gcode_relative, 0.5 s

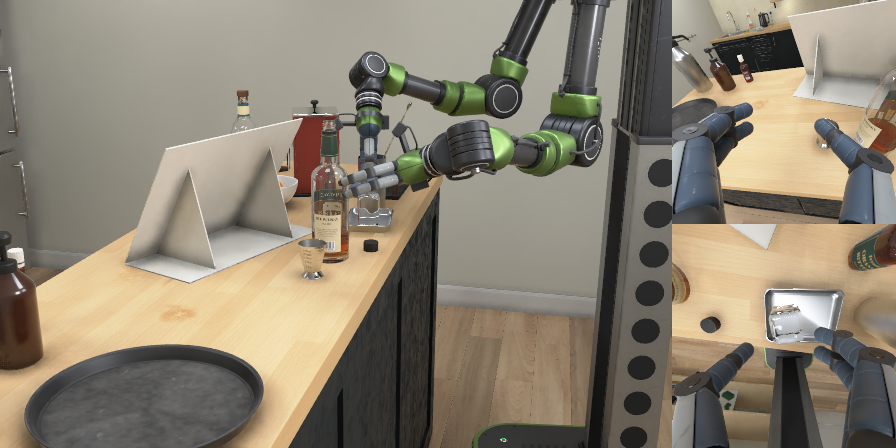R 520 39 1058, 0 0 -100, 8 -100 0, 66, tips 0 -43 145, 12 41 146, -12 41 146. L 524 451 1126, 94 0 -33, -9 -96 -25, 68, tips 0 43 145, 12 -42 147, -12 -42 146. Base. Camera 414 1875 1491, 10 -95 -29, -100 -10 -1

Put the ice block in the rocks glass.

T1 G91 G1 X2.6 Y-1.9 Z-29.7 A-0.1 B0.0 C1.6 S66.6
T2 G91 G1 X0.0 Y0.0 Z0.0 A0.0 B0.0 C0.0 S67.8
